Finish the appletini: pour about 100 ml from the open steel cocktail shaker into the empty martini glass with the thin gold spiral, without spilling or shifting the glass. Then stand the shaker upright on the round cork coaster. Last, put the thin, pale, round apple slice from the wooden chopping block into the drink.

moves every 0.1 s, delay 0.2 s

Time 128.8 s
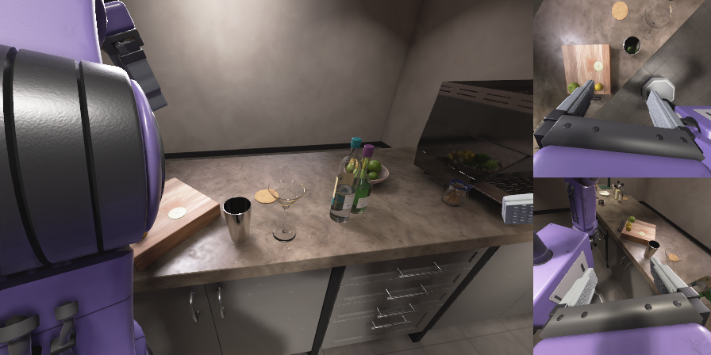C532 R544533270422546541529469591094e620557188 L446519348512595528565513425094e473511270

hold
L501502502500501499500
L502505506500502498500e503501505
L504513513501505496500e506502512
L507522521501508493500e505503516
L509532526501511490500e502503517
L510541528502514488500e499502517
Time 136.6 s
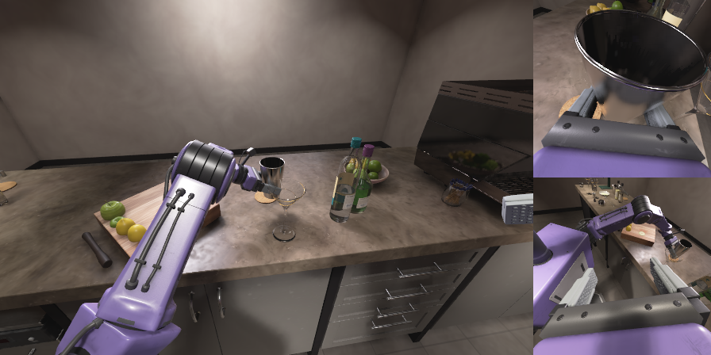C532 R544533270422546541529470591094e620557188 L507611414584547525529500404074e472546326

hold
L500499499
L500498499501500500500
L500497500503500501500
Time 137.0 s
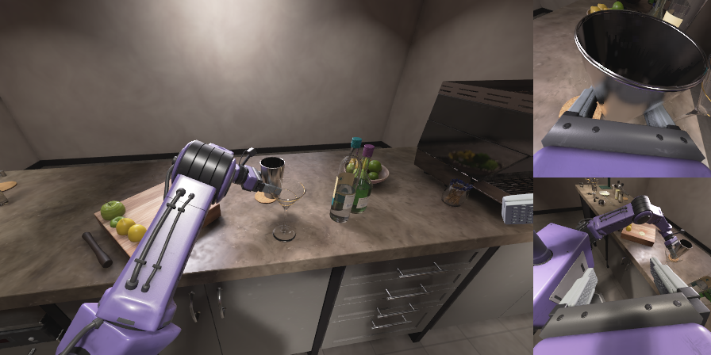C532 R544533270422546541529470591094e620557188 L507611414584547526529500404074e472546326

L499494501506500502500
L499491502511500504500
L499487503515500505500
L499485504519500506500e514491489
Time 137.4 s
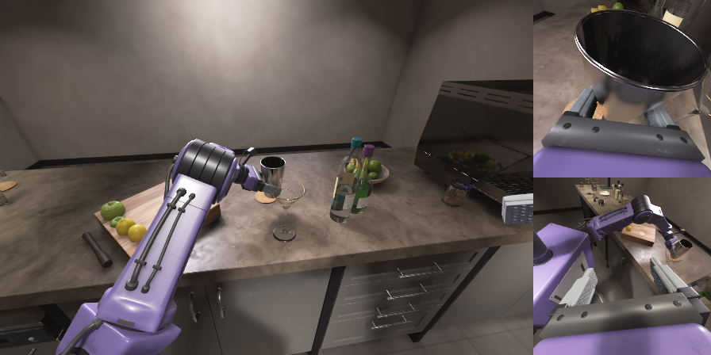C532 R544533270422546541529470591094e620557188 L507610415584547528529504404074e473545326

L499483504521500506500
L498481505522500506500
L499480504522500507500
L499479502522500507500
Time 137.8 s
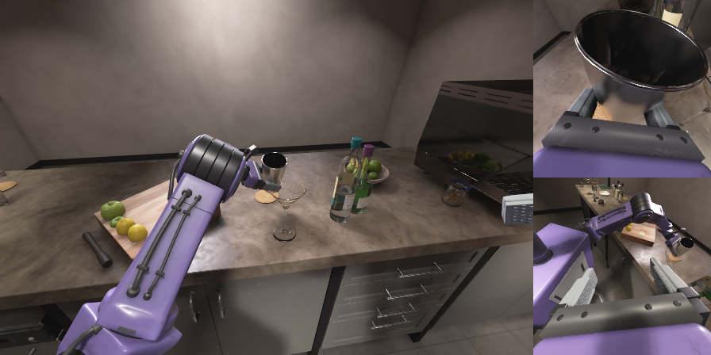C532 R544533270422546541529470591094e620557188 L507605416580546538528528408074e477542322

L500479500522500507500e515490484
L500479498522500507500e515492484
L501479496523500507500e515492483
L501478495523500506500e514492483
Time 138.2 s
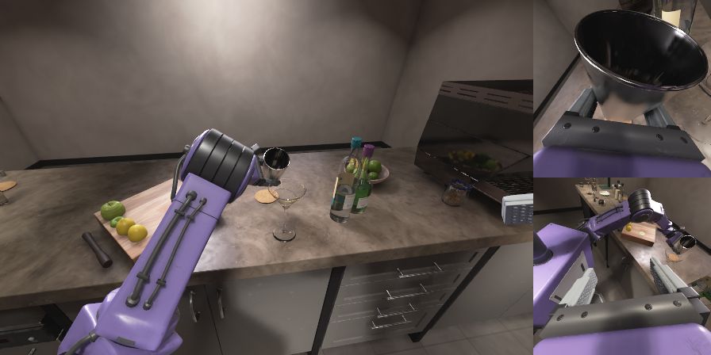C532 R544533270422546541529470591094e620557188 L507598417577541550525553419074e481538317

L502477493522500506500e511490483
L502476492522500507500e505486482
L502475491520500507500e499483482
L503477490519500506500e495483484
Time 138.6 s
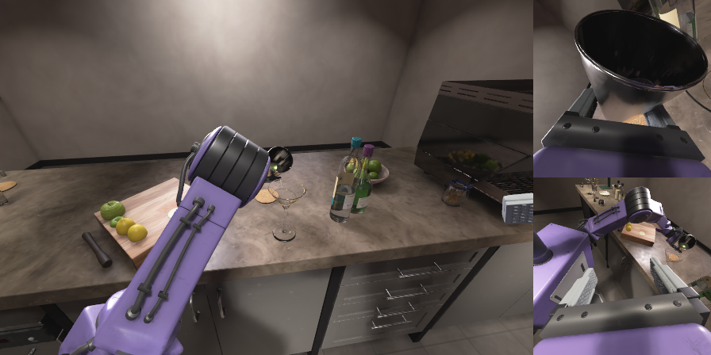C532 R544533270422546541529470591094e620557188 L507591415574532560520575436074e486535311

L503480491516501505500e494485487
L502485493513501504500e494489491
L501488495510500503500e494492493
L501491496508500502500e494493495
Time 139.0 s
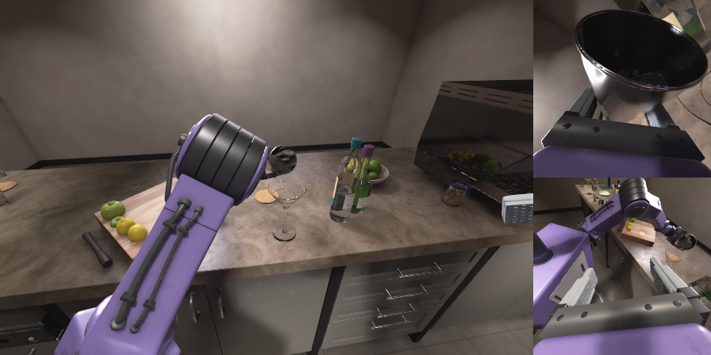C532 R544533270422546541529469591094e620558188 L508583413572523566513588454074e485530306

L501493496507500502500e494494497
L501494497506500501500e493494498
L501495497505500501500e493495499
L501496498504500501500e492496499
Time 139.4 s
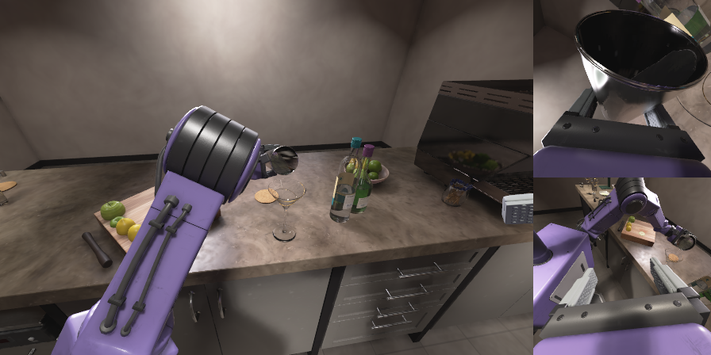C532 R544533270422546541529470591094e620557188 L508581411571519568511592463074e483527303

L500496498503500501500e494496499
L500497498503500501500
L500497498503501501500
L500497499504501501500
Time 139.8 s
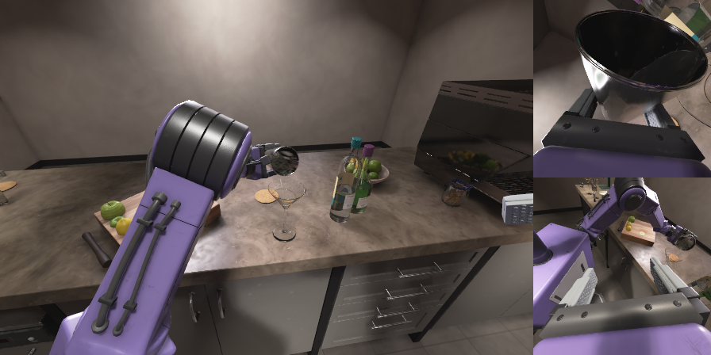C532 R544533270422546541529470591094e620558188 L509579411571516569510594468074e481526303

L500497499504500501500
L500497499504500501500
L500497498503500501500
L500497498503500501500e496498499
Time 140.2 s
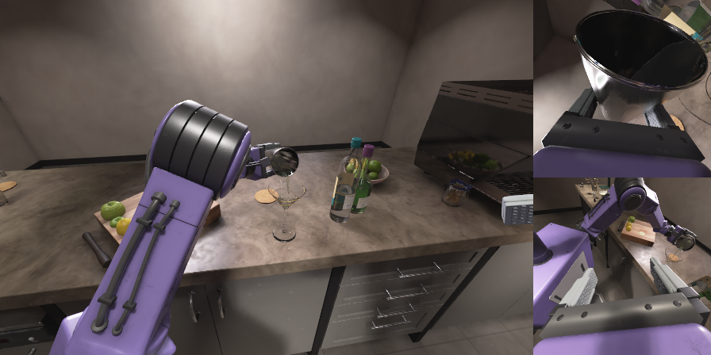C532 R544533270422546541529470591094e620558188 L509579411571514569508596472074e481525303

L500497498503500501500e493497500
L500497498504500501500e491496500
L500496499504500501500e493497500
L500497499504500501500
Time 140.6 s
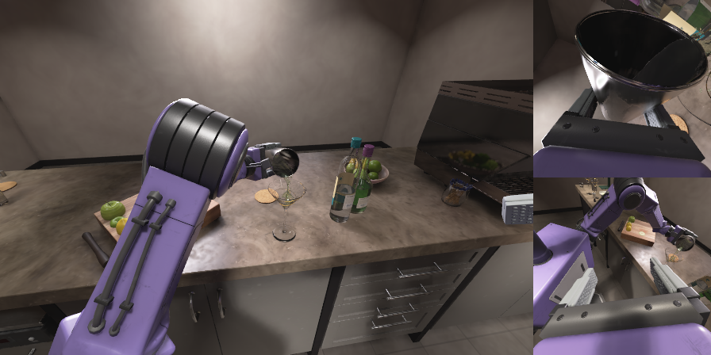C532 R544533270422546541529470591094e620557188 L509578410571513570507597476074e480525303

L501497498503500501500
L501497498503500501500
L501497498503500501500
L500497498504500500500
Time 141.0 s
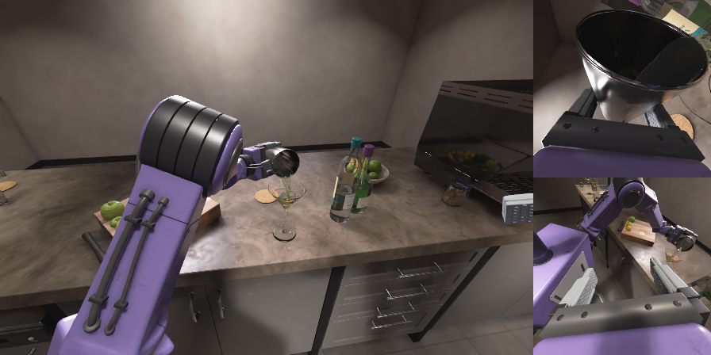C532 R544533270422546541529470591094e620557188 L509577410570510570505598480074e479524303

L500497498504500500500
Le496498501
L500498499502500501500e493497501
Le490496501
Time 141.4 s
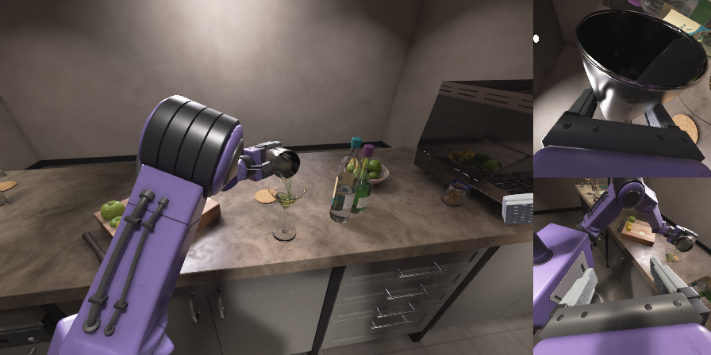C532 R544533270422546541529469591094e620557188 L509577409570508571505599485074e479524302

hold
hold
L500499499
hold
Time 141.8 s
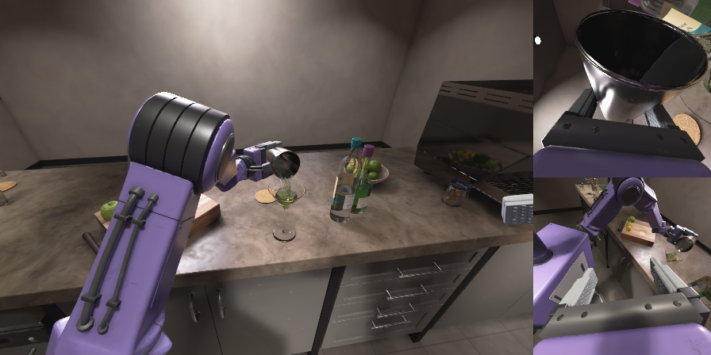C532 R544533270422546541529469591094e620558188 L509576409570507571504599486074e476523303

hold
hold
hold
hold
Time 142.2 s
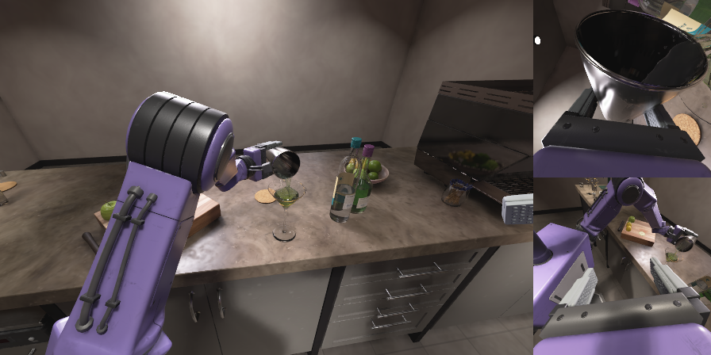C532 R544533270422546541529469591094e620557188 L509576409570508571504599486074e476523303

hold
hold
hold
hold
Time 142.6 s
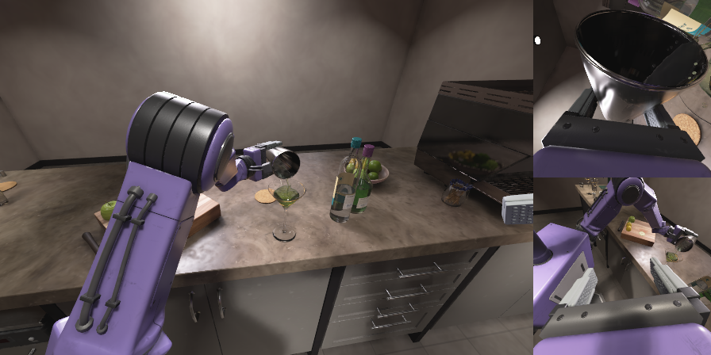C532 R544533270422546541529469591094e620557188 L509576409570508571504599486074e476523303

hold
hold
hold
hold
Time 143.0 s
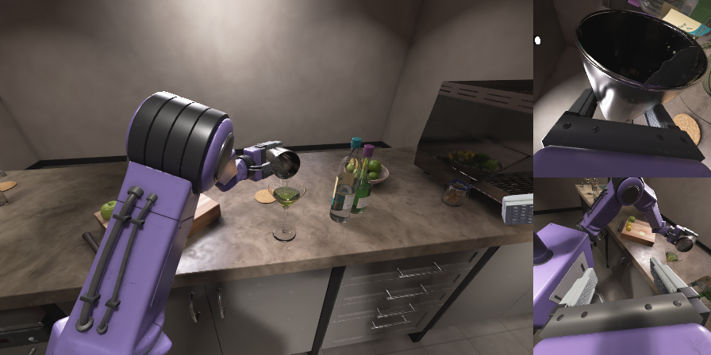C532 R544533270422546541529469591094e620557188 L509576409570508571504599486074e476523303

L500501500498500499500
L499502501496500498500
L499504502492500497500
L498507504488500496500
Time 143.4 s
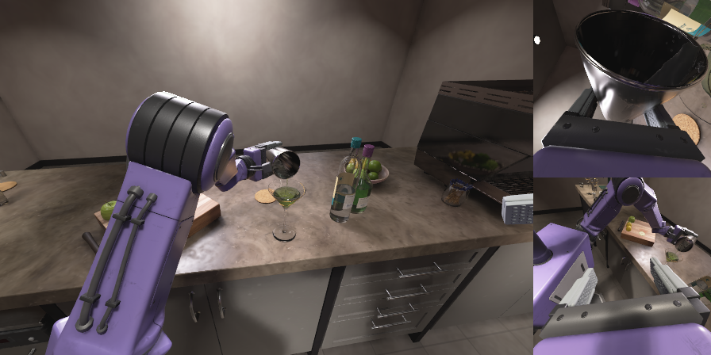C532 R544533270422546541529469591094e620557188 L509577409570508571504599485074e476523303

L498510505484500495500
L498513505482500495500
L498514506481500495500
L497515506481500495500
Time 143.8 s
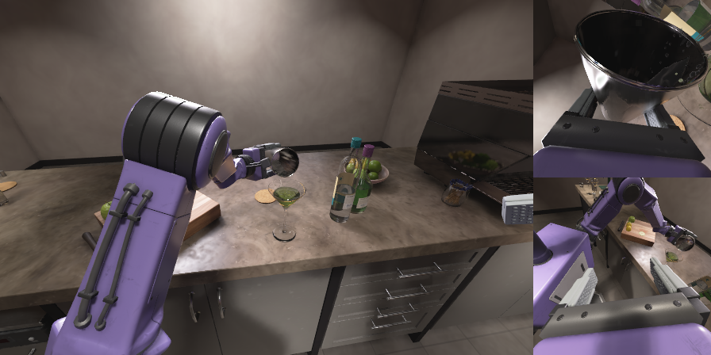C532 R544533270422546541529469591094e620557188 L509579411571515569509595470074e474523304

L497514506484500495500
L498511505489499496500
L499507503493499498500
L500503501497500499500
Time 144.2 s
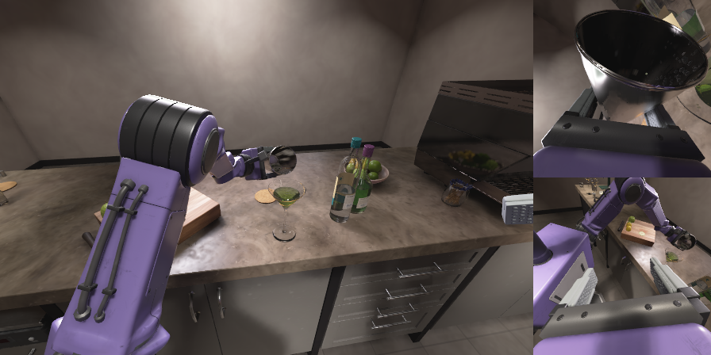C532 R544533270422546541529469591094e620557188 L508585413572525565514586451074e471524307

hold
hold
hold
hold
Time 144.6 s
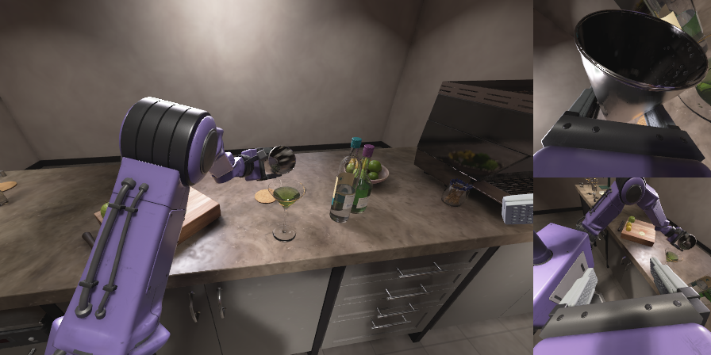C532 R544533270422546541529469591094e620557188 L508586414572526564516584448074e470525309

hold
hold
hold
hold
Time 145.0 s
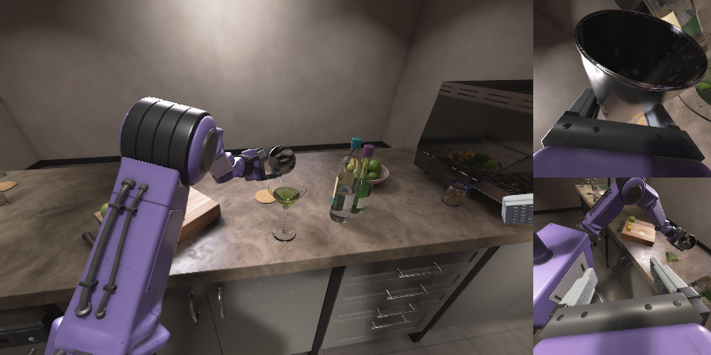C532 R544533270422546541529469591094e620557188 L508586414573526564516584448074e470525309

hold
hold
hold
L499501500498500499500
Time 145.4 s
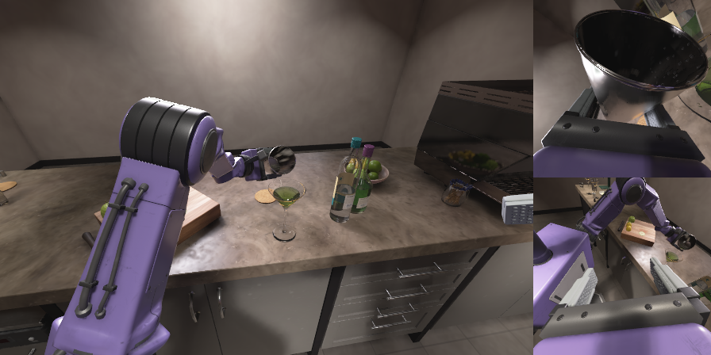C532 R544533270422546541529469591094e620557188 L508586414572526564516584448074e470525309

L499505502496500499500
L498510504491500497500
L498515506487500496500e497508511
L497518506483500494500e495511514
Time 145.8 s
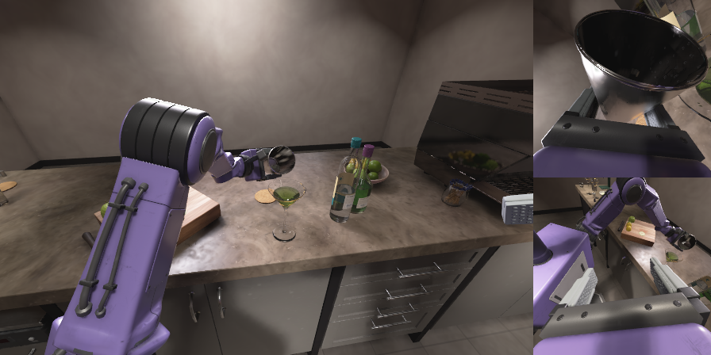C532 R544533270422546541529469591094e620557188 L508587414573527563516582445074e470525309

L497520506480500494500
L497520505479500494500
L498519504479500494500
L498519503479499493500
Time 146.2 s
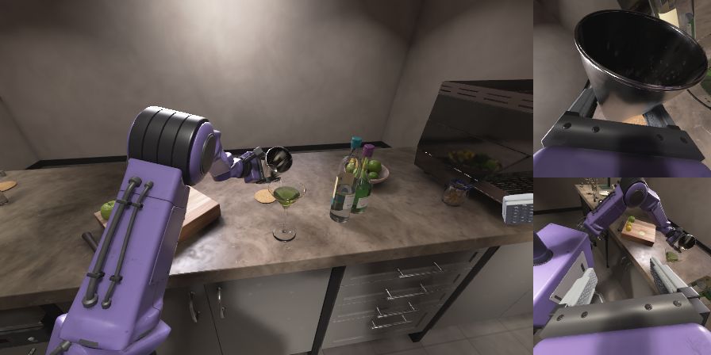C532 R544533270422546541529469591094e620557188 L507593416575535556521568430074e468528314

L498519503479498493500
L498521507479497492500
L497523512480494492500
L495525519482491492500e499525519
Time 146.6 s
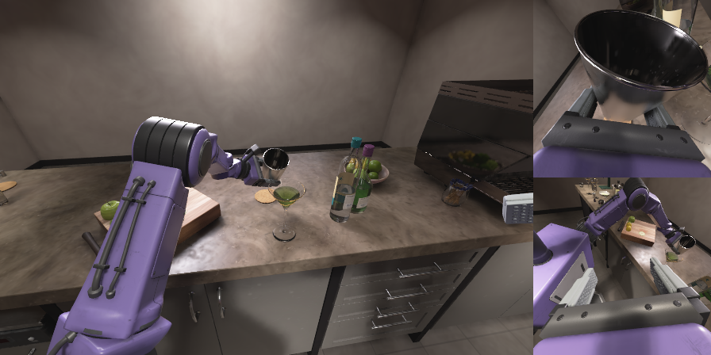C532 R544533270422546541529469591094e620557188 L506600418578542547527546415074e465533319

L492527524483488492500
L492528528484487492500
L491529529485486492500
L491527528486486493500
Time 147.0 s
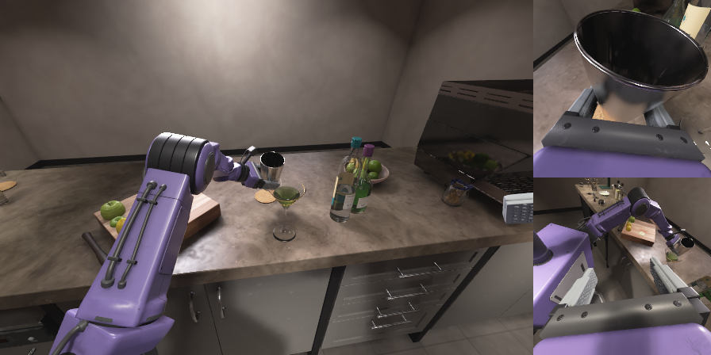C532 R544533270422546541529469591094e620557188 L505609424577545546539523411074e464541326

L491523525488487494500
L494517519491490495500
L496511512494493497500
L498505506
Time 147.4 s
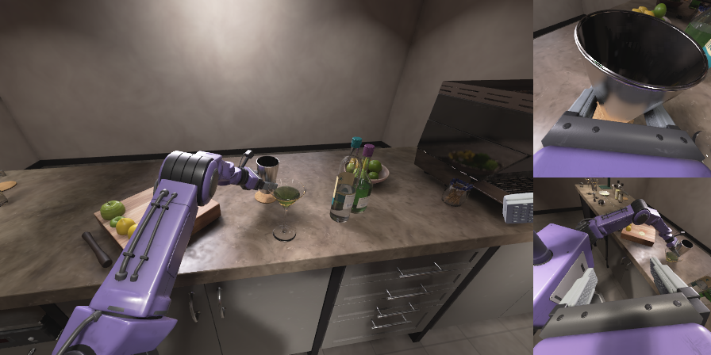C532 R544533270422546541529469591094e620557188 L502619434573547549554505416074e463552332

hold
hold
hold
hold
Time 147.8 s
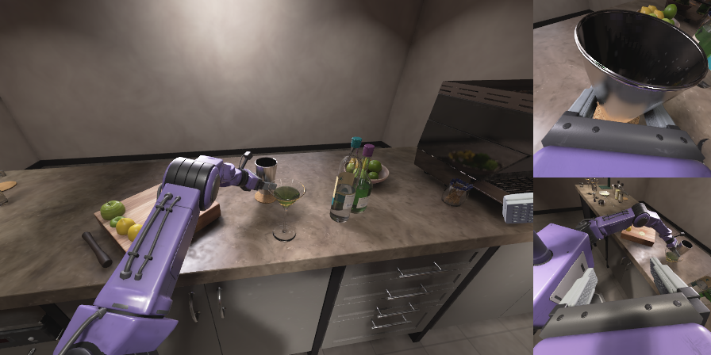C532 R544533270422546541529469591094e620557188 L501621436572547551557500418074e463556334

hold
hold
L501498500
hold
